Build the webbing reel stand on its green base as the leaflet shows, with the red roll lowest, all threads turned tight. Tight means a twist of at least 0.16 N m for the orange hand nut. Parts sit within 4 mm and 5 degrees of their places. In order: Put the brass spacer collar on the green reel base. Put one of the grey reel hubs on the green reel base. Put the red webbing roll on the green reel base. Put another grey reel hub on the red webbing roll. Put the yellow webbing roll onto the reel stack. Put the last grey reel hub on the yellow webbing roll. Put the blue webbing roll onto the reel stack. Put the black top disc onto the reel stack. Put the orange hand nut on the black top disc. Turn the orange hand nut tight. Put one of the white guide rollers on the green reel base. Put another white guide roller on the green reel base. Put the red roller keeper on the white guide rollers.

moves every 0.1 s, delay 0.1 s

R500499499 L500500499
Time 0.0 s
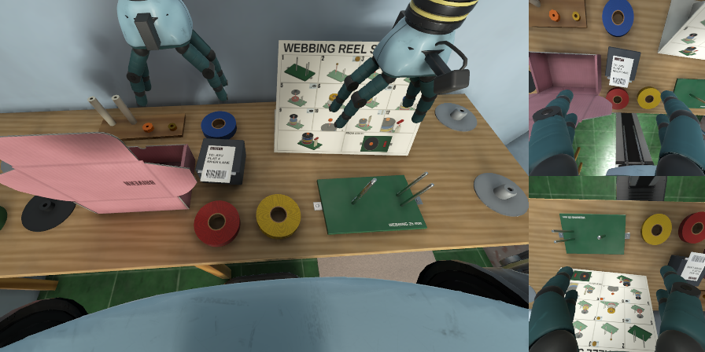C560 R548565319500600500400500492112t519434631i519566631m481566631r481434631e603503266 L466561327500600500600500508112t519566631i519434631m481434631r481566631e405518283

R500502499 L500502499
R500509499e499509501 L499509499e500510501
R500519499e499518501 L499519499e500519500
R500527499e499526501 L499527499e500527500
R499530499e500529501 L500530499e500529501
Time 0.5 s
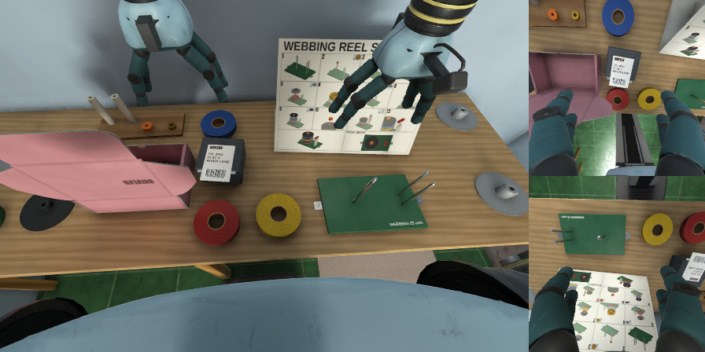C560 R548566319500600500400500492112t519434631i519566631m481566631r481434631e603503266 L466561327500600500600500508112t519566631i519434631m481434631r481566631e405518283

R499527499e500528501 L500527498e500528501
R499520498e499524500 L500520498e501524500
hold
hold
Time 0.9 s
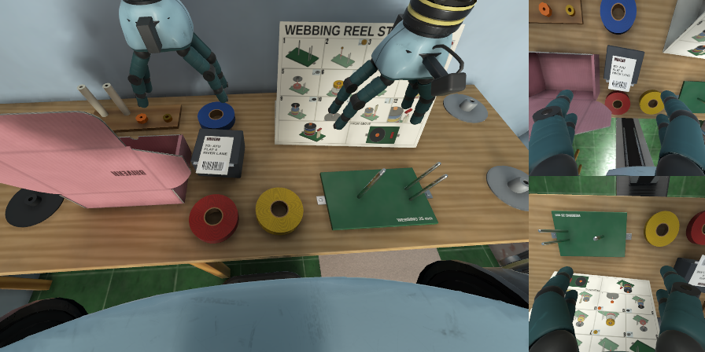C560 R548566319500600500400500492112t519434631i519566631m481566631r481434631e603503266 L466561327500600500600500508112t519566631i519434631m481434631r481566631e405518283

hold
R500500499
hold
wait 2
R503499500501501500500
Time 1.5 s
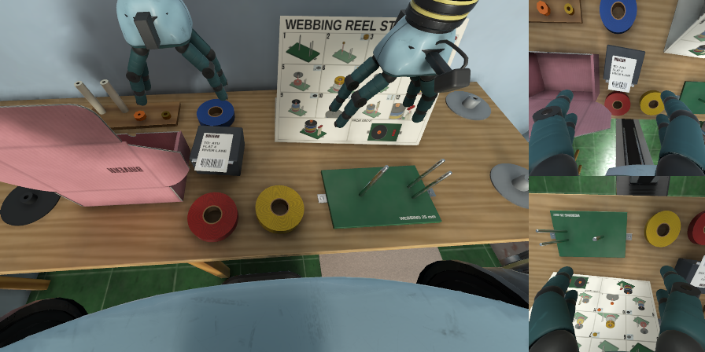C560 R548565319500600500400500492112t519434631i519566631m481566631r481434631e603503266 L466560327500600500600500508112t519566631i519434631m481434631r481566631e405518283

R509496501502503501500
R517493504503506502500
R525490505504509503500e514506483
R533488506505511504500e517508477
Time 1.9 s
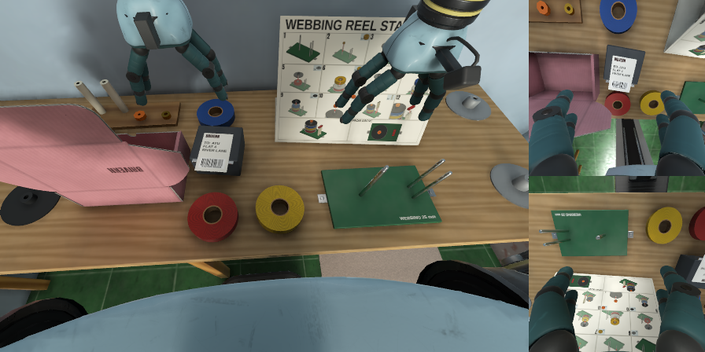C560 R551563320499600502400499496112t519434631i519566631m481566631r481434631e605504264 L466561327500600500600500508112t519566631i519434631m481434631r481566631e405518283

R540487506506513506500e521513473
R544487505506515508500e525521470
R547490504506515510500e527528469
R546494502506515512500e527535471
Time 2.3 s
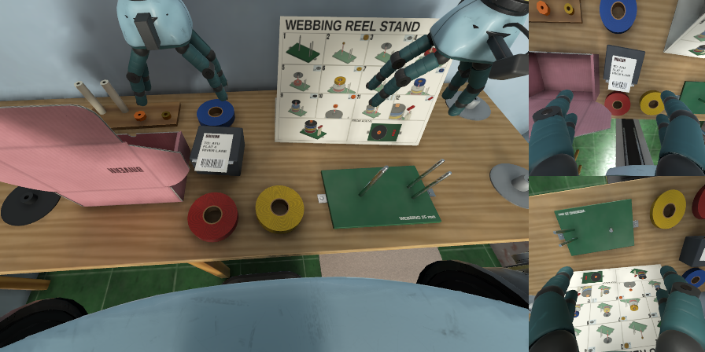C560 R564560322492599509401491511112t519434631i519566631m481566631r481434631e612509256 L466561327500600500600500508112t519566631i519434631m481434631r481566631e405518283

R542500502505513514500e527543475
R534506501504511516500e525549482
R523512503503507517500e522554491
R509517506502502517500e517556503
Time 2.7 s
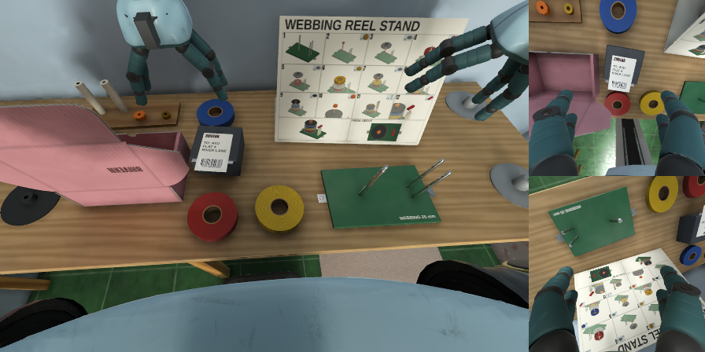C560 R577560323476596517407473524112t519434631i519566631m481566631r481434631e621522247 L466561327500600500600500508112t519566631i519434631m481434631r481566631e405518283

R494519509501497515500e512556515
R479519512501493513500e507553528
R465516514501488510500e500549539
R453512515501484506500e493539549 Le500498500
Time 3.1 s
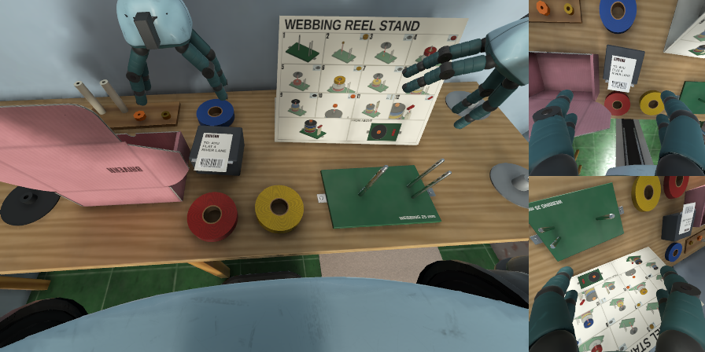C560 R575565327459590517413456521112t519434631i519566631m481566631r481434631e626540249 L466560327500600500600500508112t519566631i519434631m481434631r481566631e405518283

R445507515502482502500e487526554 Le501498500
R441501513504480497500e482512557
R440497510505479492500e478498557
R444494507506480488500e474486552 Le500499500
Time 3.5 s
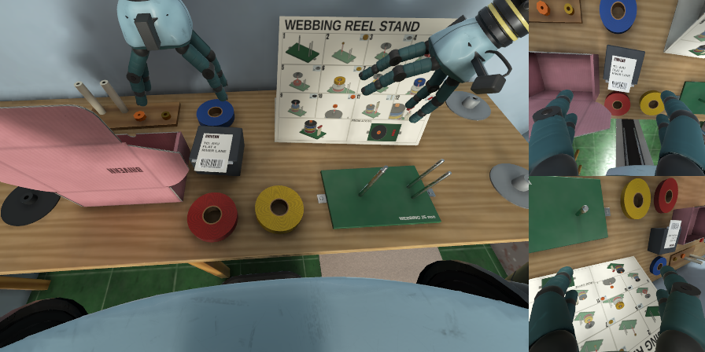C560 R558568332454588510411454501112t519434631i519566631m481566631r481434631e623551266 L466561327500600500600500508112t519566631i519434631m481434631r481566631e405518282

R450492505507482485500e472477547
R458491504508484483500e473472539
R465491503509486481500e473467532
R473492502509489481500e475465524
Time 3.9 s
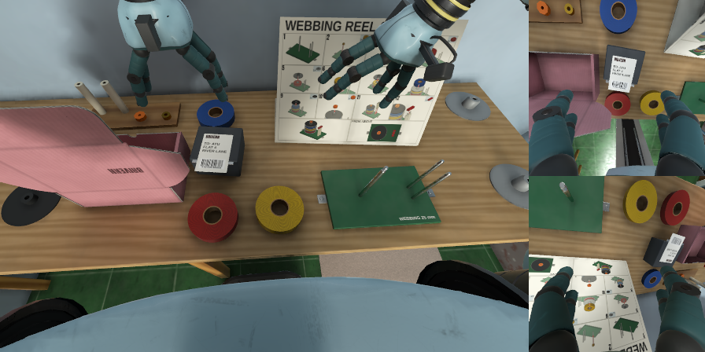C560 R543567334468594508407471480112t519434631i519566631m481566631r481434631e615546282 L466561327500600500600500508112t519566631i519434631m481434631r481566631e405517282

R480492502509492482500e477467518
R486492502508494485500e481471512
R491493502507496487500e484475508
R494494501505497491500e488481505
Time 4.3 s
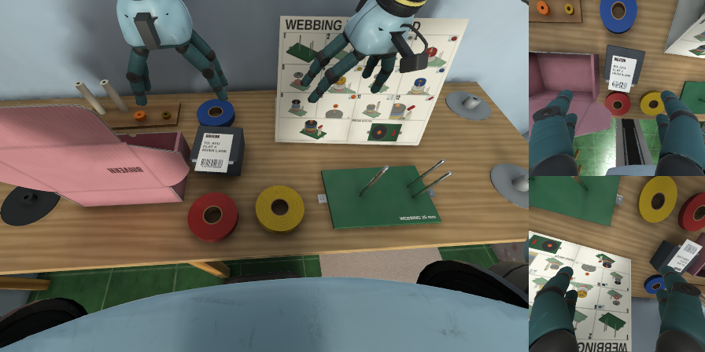C560 R536564335487598515405492469112t519434631i519566631m481566631r481434631e607534289 L466561327500600500600500508112t519566631i519434631m481434631r481566631e405517282

R497496500503498494500
R499498500502499497500
hold
R500499499
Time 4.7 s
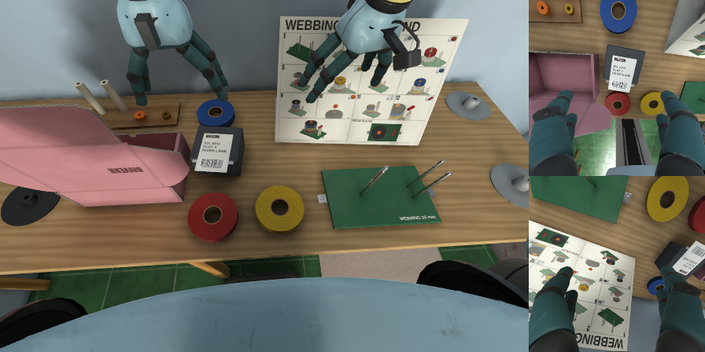C560 R536563336493598519406500466112t519434631i519566631m481566631r481434631e604530290 L466561327500600500600500508112t519566631i519434631m481434631r481566631e405517282

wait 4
R499499498
hold
hold
hold
R494494505503496501500t500506500i500494500m500494500r500506500 L491492503t500494500i500506500m500506500r500494500
R488488513506492502500t500512500i500488500m500488500r500512500 L481483507t500488500i500512500m500512500r500488500
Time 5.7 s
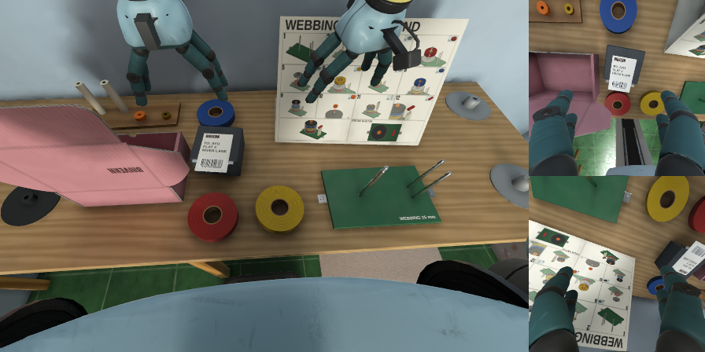C560 R535563336493598519406500466112t519434631i519566631m481566631r481434631e604529290 L466561327500600500600500508112t519566631i519434631m481434631r481566631e405517282

R480482522509487504500t500512500 L469472512t500488500i500512500m500512500r500488500
R474478528511484506500t500511500i500489500m500489500r500511500 L461465515t500489500i500511500m500511500r500489500
R472475532513482507500t500511500i500489500m500489500r500511500 L456460517t500489500i500511500m500511500r500489500
R471474533514481508500t500511500i500489500m500489500r500511500 L455458518t500489500i500511500m500511500r500489500e500490492
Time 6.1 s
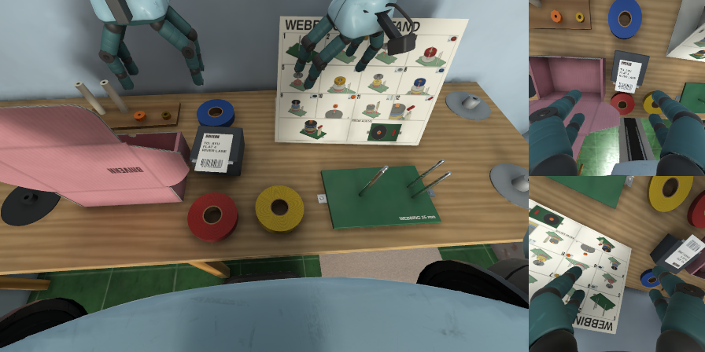C560 R531559341489596524409500458093t519446631i519555631m481555631r481445631e601528292 L460555330500600500600500508093t519554631i519445631m481445631r481555631e403517280

R472474533513481509500t500511500i500489500m500489500r500511500 L455458517t500489500i500511500m500511500r500489500e506482490
R472474534513481510500t500511500i500489500m500489500r500511500 L456459517t500489500i500511500m500511500r500489500e511478491
R471475535513481510500t500511500i500489500m500489500r500511500 L462463514t500496500i500511500m500511500r500489500e513479493
R471478535512481511500t500512500i500489500m500489500r500511500 L469469512t500495500i500504500m500504500r500496500e514483496
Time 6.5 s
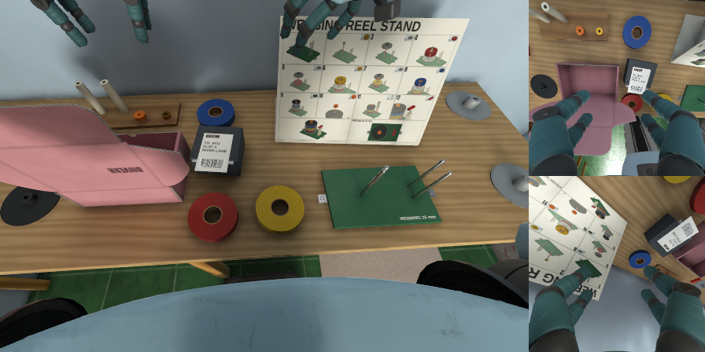C560 R521549353472590534422500437065t519461631i519542632m481542632r481458632e596528296 L444540337501600499600499508065t519540631i519458631m481458631r481542631e404512277

R470487537511482512500t500505500i500489500m500489500r500511500 L480480507t500497500i500505500m500505500r500495500e511489498
R470496538511482513500t500505499i500495499m500495499r500505499 Lt500491498i500511498m500511498r500489498
R470505539510482513500t500501499 Lt500498500i500502500m500502500r500498500
R471510539510482513500t500508498i500491498m500491498r500509498
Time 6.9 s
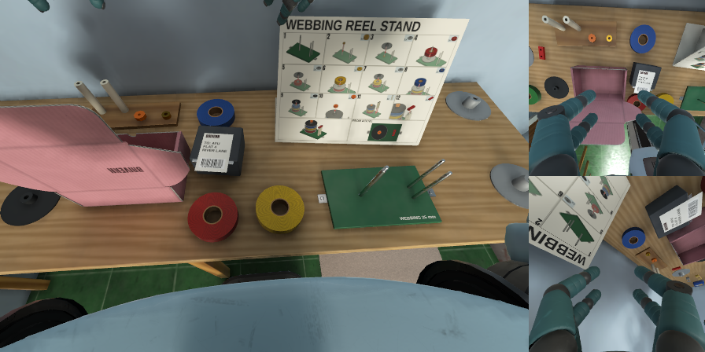C560 R510544366454581536437499422044t519470631i519530632m481530632r481470632e590530301 L435532340501600500600499508051t519534631i519466631m481466631r481534631e407508276

R474511535508484512500t500501500i500499500m500499500r500501500
R479511529507487510500t500507499i500489498m500489498r500511498 Li500498500m500498500r500502500
R486507518505491507500t500497501i500501501m500501501r500499501
hold
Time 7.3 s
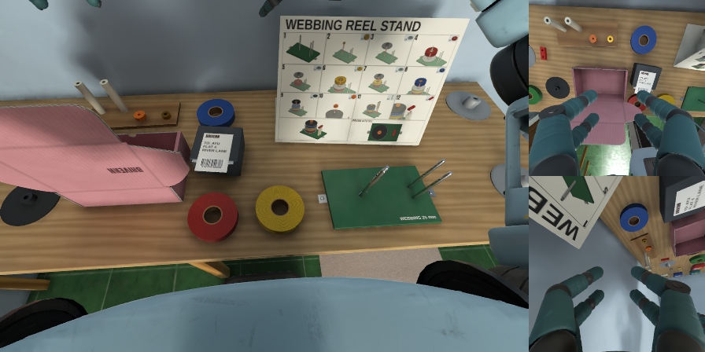C560 R501547378437571532454500411035t519475630i519526630m481526630r481474630e582536305 L435532340500600500600500508051t519534631i519466631m481466631r481534631e407507275

Rt500496501
hold
hold
Ri500501500m500501500r500499500
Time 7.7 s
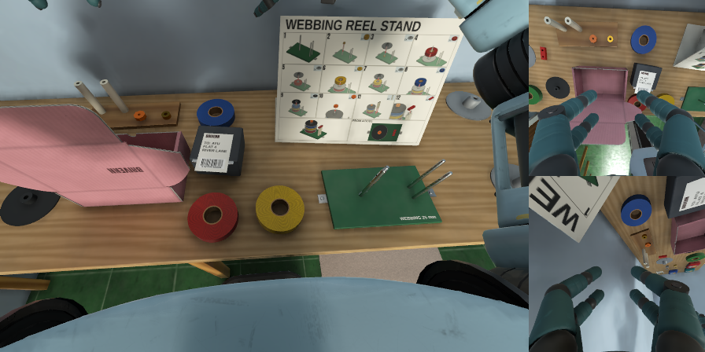C560 R499548380434568531457500410038t519472631i519527631m481527631r481473631e580538307 L435532340500600500600500508052t519534631i519466631m481466631r481534631e407507276

hold
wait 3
B498504500
B493515500
R499499498 L499499497 B486529500
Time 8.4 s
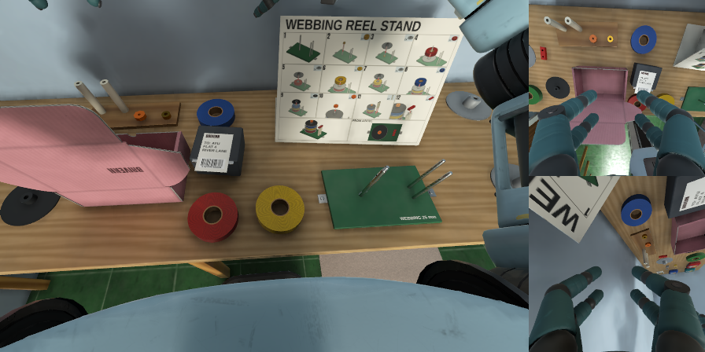C560 R499548380434568532457500410039t519472631i519527631m481527631r481473631e580538306 L435532340500600500600500508052t519534631i519466631m481466631r481534631e407507275

B482538499
B482538500
B486529500
B494514500
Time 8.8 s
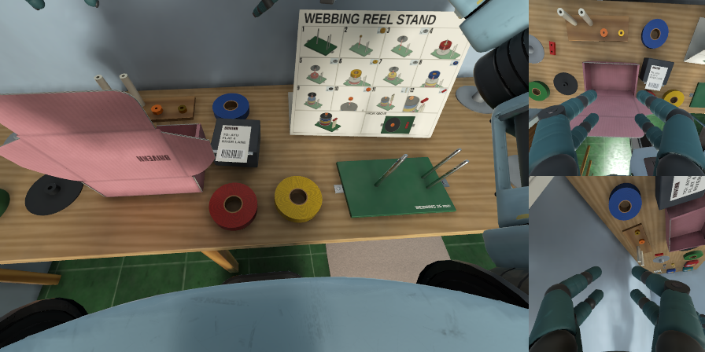C560 R499548380434568532457501409039t519472631i519527631m481527631r481473631e581538307 L435532340500600500600500508052t519534631i519466631m481466631r481534631e408507276

B499509500
B500516500
B499531500
B498544500
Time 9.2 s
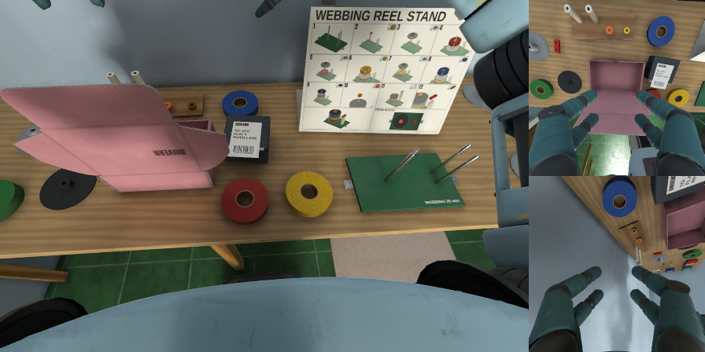C560 R500549381433568531457500410039t519472631i519527631m481527631r481473631e578538306 L436532341499600499600501508052t519534631i519466631m481466631r481534631e405507275

B497553500
B496558500
B496559500
B497556500
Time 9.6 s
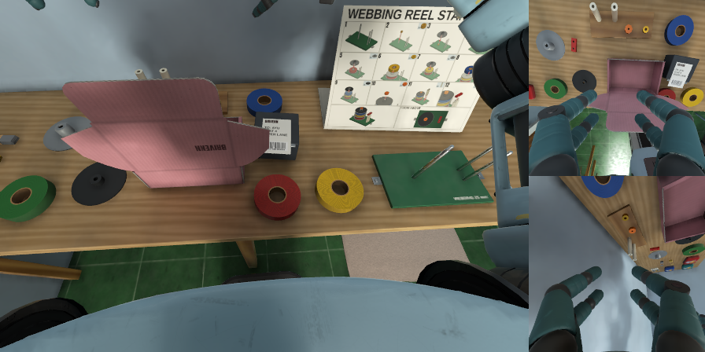C560 R499548380434568532457501410039t519472631i519527631m481527631r481473631e581538307 L435532340500600500600500508052t519534631i519466631m481466631r481534631e408507276

B498550500
B498542501
B498531501
B499518500
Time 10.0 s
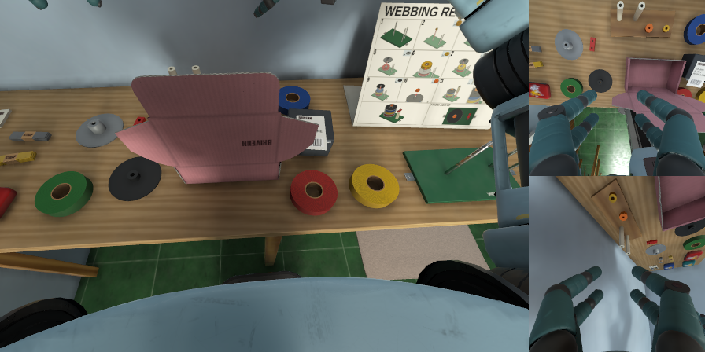C560 R500548380434568532457501410039t519472631i519527631m481527631r481473631e581538306 L435532340500600500600500508052t519534631i519466631m481466631r481534631e408507276

hold
hold
hold
hold
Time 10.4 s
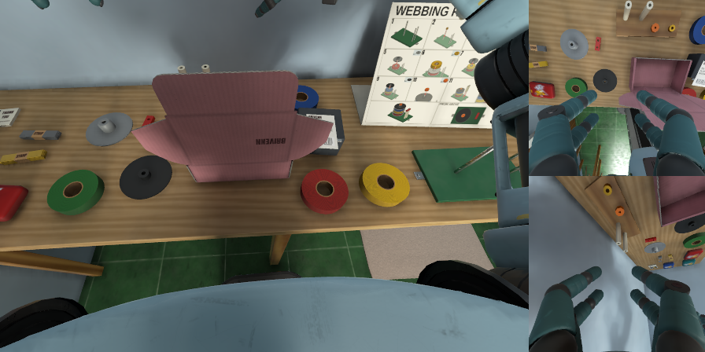C560 R500548380434568532457500410039t519472631i519527631m481527631r481473631e581538306 L436532340500600500600500508052t519534631i519466631m481466631r481534631e408507276

hold
hold
hold
hold
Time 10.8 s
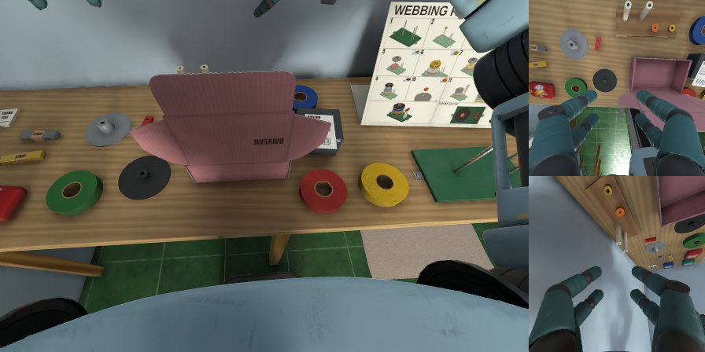C560 R499548380434568532457501410039t519472631i519527631m481527631r481473631e581538307 L435532340500600500600500508052t519534631i519466631m481466631r481534631e408507276

R501513500
R501527502
R500545504
R501556506
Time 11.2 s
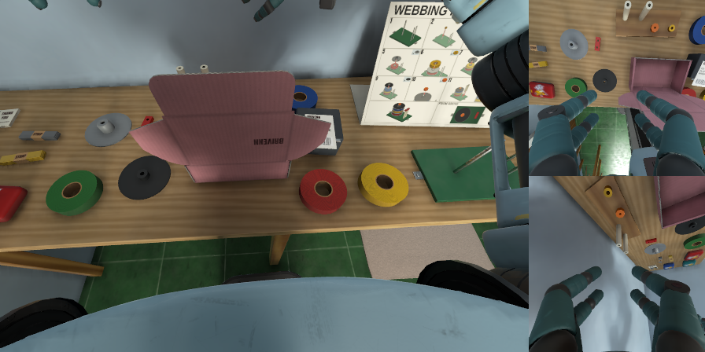C560 R499552381434568532457500410039t519472631i519527631m481527631r481473631e581539307 L435532340500600500600500508052t519534631i519466631m481466631r481534631e407507276

R501563507
R501566507
R501567507
R501566507
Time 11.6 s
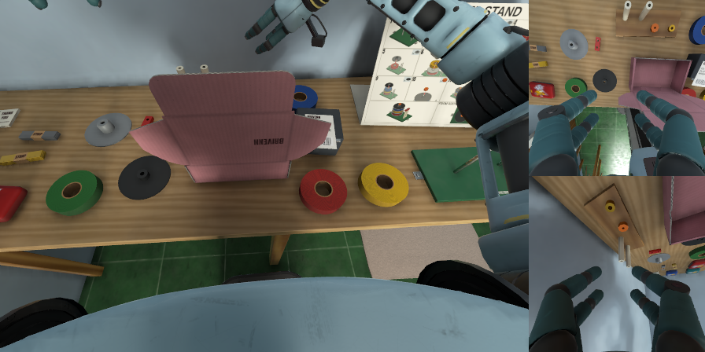C560 R499571383434568531458500409039t519472631i519527631m481527631r481473631e583548307 L435532340500600500600500508052t519534631i519466631m481466631r481534631e407507275

R501566507
R501565506
R501558505
R501547504
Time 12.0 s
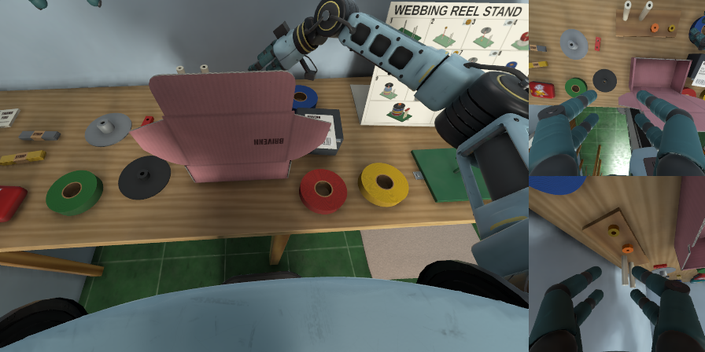C560 R500593386434568531458500409039t519472631i519527631m481527631r481473631e581558307 L435532340500600500600500508052t519534631i519466631m481466631r481534631e407507275

R501529502
hold
hold
hold
